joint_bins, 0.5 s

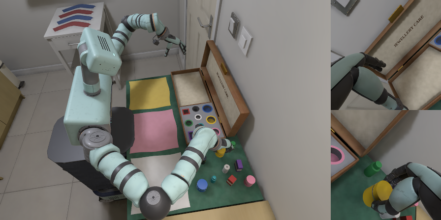R joints 92 76 -73 107 -138 73 -139, 617 -248 81, 0 0 -100, 100 0 0, 34, tips 13 16 104, 17 63 105, 3 61 105. L joints 93 88 -38 123 122 -113 96, 494 248 263, 0 0 -100, -100 0 0, 81, tips 13 10 103, 18 -89 104, 3 -90 105. Torso joints 128. Base. Camera 374 -582 883, 3 60 -80, 99 -13 -7

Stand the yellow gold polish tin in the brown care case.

151 88 120 128 107 164 150 60 128 128 128 128 128 128 128 128 128 128 128 128 128 128 128 128 255 128 128 128 128 128 128 128 128 128 128 128 128 128
